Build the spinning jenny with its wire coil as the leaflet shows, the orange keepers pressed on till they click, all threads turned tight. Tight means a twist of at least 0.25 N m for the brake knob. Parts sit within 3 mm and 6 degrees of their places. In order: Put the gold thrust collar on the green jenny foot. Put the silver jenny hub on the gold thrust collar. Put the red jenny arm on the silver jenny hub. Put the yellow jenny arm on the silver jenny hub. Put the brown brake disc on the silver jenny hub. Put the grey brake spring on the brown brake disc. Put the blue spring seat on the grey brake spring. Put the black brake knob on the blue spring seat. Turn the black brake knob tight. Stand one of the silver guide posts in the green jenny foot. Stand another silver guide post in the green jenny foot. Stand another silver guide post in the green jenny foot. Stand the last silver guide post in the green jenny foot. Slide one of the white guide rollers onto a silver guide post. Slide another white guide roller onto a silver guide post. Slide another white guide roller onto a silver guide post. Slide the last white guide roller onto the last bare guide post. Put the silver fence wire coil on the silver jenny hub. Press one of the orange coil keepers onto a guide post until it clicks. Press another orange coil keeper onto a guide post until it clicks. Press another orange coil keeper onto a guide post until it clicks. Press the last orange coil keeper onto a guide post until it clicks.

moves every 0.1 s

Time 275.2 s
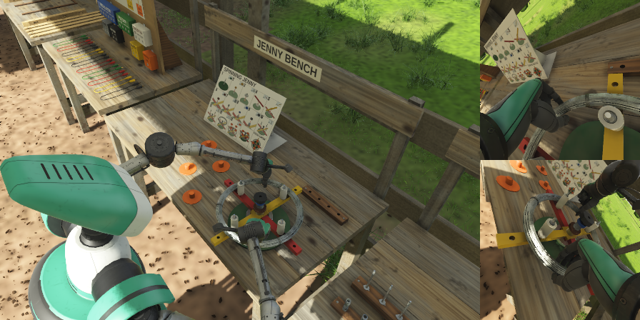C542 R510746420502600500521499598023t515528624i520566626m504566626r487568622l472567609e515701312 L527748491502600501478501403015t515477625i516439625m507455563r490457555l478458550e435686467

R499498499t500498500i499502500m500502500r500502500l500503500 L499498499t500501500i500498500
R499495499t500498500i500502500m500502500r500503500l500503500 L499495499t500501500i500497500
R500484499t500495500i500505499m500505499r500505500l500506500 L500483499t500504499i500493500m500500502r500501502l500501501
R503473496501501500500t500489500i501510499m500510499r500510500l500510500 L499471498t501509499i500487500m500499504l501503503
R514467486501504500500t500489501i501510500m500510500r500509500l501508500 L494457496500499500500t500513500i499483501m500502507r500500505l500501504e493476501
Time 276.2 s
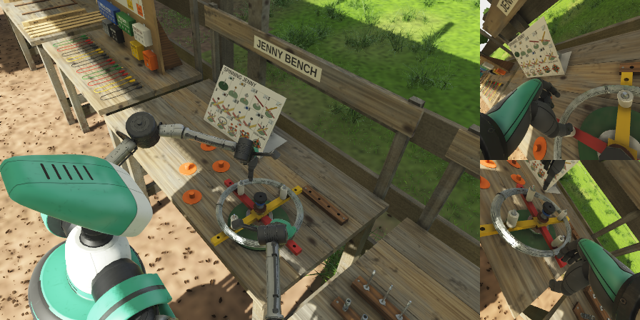C542 R527727404502600501537498593050t515514624i521579626m503579626r487580622l472582609e510695298 L512727483502600502484502401043t515494624i515414625m506457574r490460565l479461558e423671474

R538477464500511500500 L446513486499493501500
R538476464500510500500 L445517493500493501500
R537478464500510500500 L445521501500493501500
R538477464500511500500 L446523507499492502500
R538477464500511500500 L447525512499492502500e463507517
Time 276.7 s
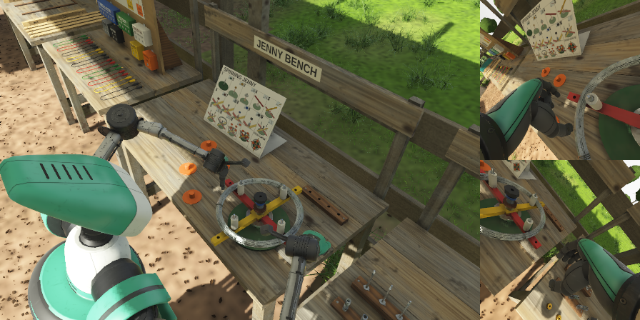C542 R548714384501600501555498583050t515514624i521579626m503579626r487580622l472582609e504693289 L483736481501600502498502400044t515494624i515413625m506457574r490460566l478461559e405670484

R538476464500511500500 L448526512499493501500
R538477464500511500500 L448526512500493501500
R538476464500511500500 L449524512500493501500
R537477464499510499500e500493500 L450526512500493501500
R535478466499510499500 L455528510500494501500
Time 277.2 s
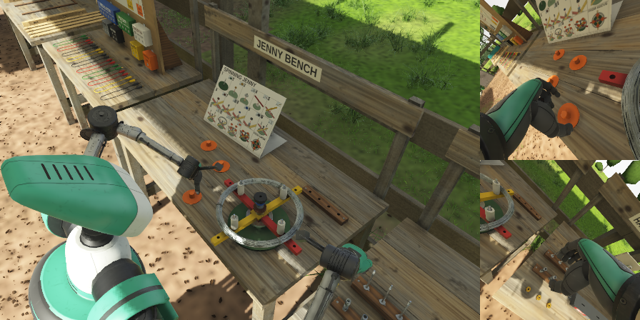C542 R567703366501600501570498572050t515514624i521579626m503579626r487580622l472582609e503692288 L457749488501600502510502401044t515494624i515413625m506457574r490460566l478461559e385677491

R530481472500509499500 L469529506
R522488479500507500500 L485528503500498501500
R513493488 L496518501
Le503500501
L500500500
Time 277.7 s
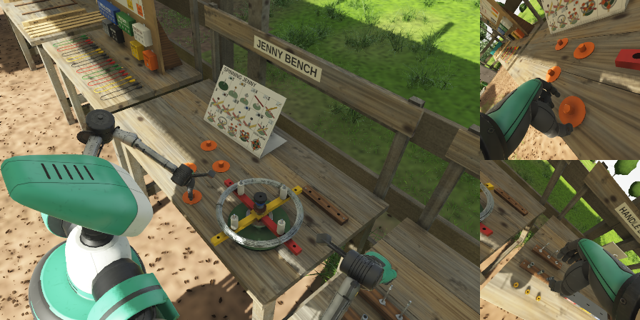C542 R575698358501600501575498566050t515514624i521579626m503579626r487580622l472582609e504690289 L451758489500600502512502401044t515494624i515413625m506457574r490460566l478461559e380681492

hold
hold
L502509501t500493500i501506500
L503517502t500488500i501512500e505512502
L502518502t500487500i500513500e502514503
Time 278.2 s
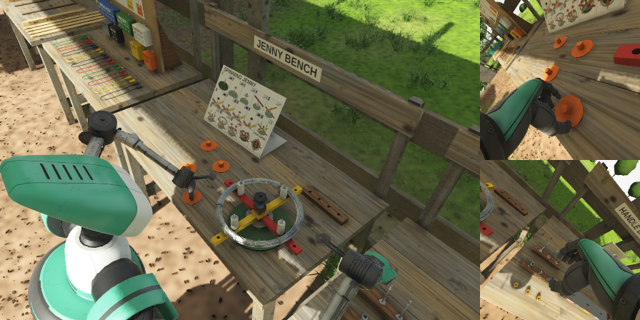C542 R575698358501600501575498566050t515514624i521579626m503579626r487580622l472582609e504690289 L452763489500600502513502401031t515485624i515422625m506457574r490460566l478461559e381683492

L500513501t500490500i500512500
Lt500491500i500511500
L499502500t500492500i500511500
Lt500491500i500511500
L500500500t500491500i500505500
